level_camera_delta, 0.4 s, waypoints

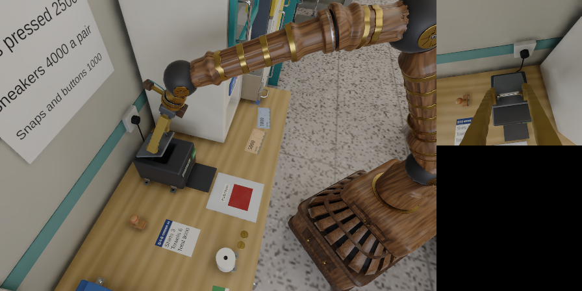R -219 720 580, -38 92 12, 29 0 96, 80. Camera 936, 0 80 60, 100 0 0

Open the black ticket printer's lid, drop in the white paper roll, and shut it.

R443459517497500493494
